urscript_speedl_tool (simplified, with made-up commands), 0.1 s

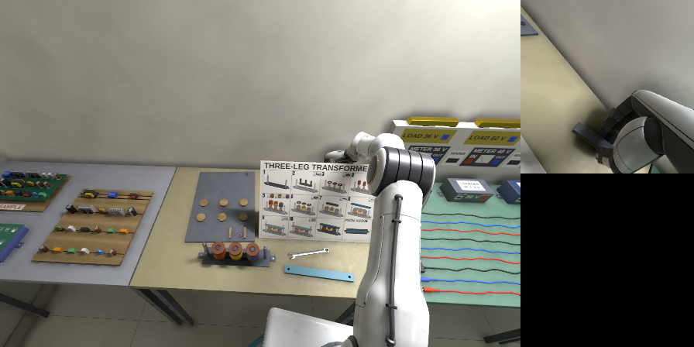R 333 830 733, 4 99 -17, -25 17 95, 13, tips 21 47 176, 34 81 179, 9 81 178, -14 59 81, -31 59 73. Base. Camera 859, 0 73 68, 100 0 0

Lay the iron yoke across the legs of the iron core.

speedl(in_tool([0.001, -0.011, -0.069, 0.00, 0.00, 0.00]), a=5)
rq_move(255)
set_thumb([0.000, 0.000, 0.000])
set_index([-0.004, -0.011, -0.006])
set_middle([0.000, 0.000, 0.000])
set_ring([-0.009, 0.015, -0.009])
set_little([0.000, 0.000, 0.000])
set_base([0.000, 0.000, 0.00])
